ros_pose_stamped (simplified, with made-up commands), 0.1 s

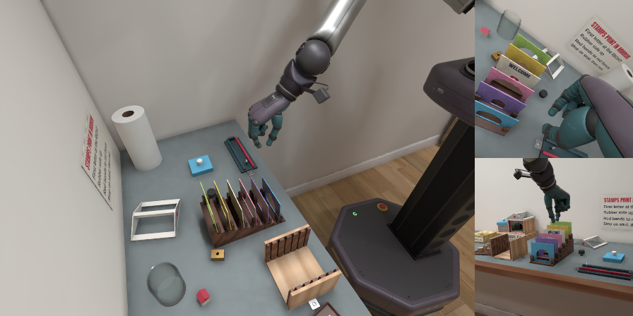R 592 -91 195, 5 1 -100, 100 6 5, 5, tips 15 32 124, 16 60 125, 6 44 74, -10 40 66, -21 39 60. Base. Camera 752 406 628, -12 -72 -68, -97 23 -7
pose: {position: {x: 0.5922, y: -0.0905, z: 0.1949}, orientation: {x: 0.684, y: 0.729, z: 0.020, w: 0.017}}
gripper: {position: 0.0049}
thumb: {thumb_x: 0.0149, thumb_y: 0.0320, thumb_z: 0.1243}
index: {index_x: 0.0156, index_y: 0.0601, index_z: 0.1252}
middle: {middle_x: 0.0062, middle_y: 0.0437, middle_z: 0.0744}
ring: {ring_x: -0.0100, ring_y: 0.0400, ring_z: 0.0664}
little: {little_x: -0.0210, little_y: 0.0389, little_z: 0.0599}
base: {forward: 0.0000, left: 0.0000, turn_left: 0.000}

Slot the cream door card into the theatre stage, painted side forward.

pose: {position: {x: 0.6430, y: -0.0463, z: 0.1916}, orientation: {x: 0.678, y: 0.734, z: 0.028, w: 0.026}}
gripper: {position: 0.0041}
thumb: {thumb_x: 0.0149, thumb_y: 0.0325, thumb_z: 0.1244}
index: {index_x: 0.0156, index_y: 0.0612, index_z: 0.1252}
middle: {middle_x: 0.0062, middle_y: 0.0436, middle_z: 0.0735}
ring: {ring_x: -0.0100, ring_y: 0.0400, ring_z: 0.0654}
little: {little_x: -0.0210, little_y: 0.0389, little_z: 0.0588}
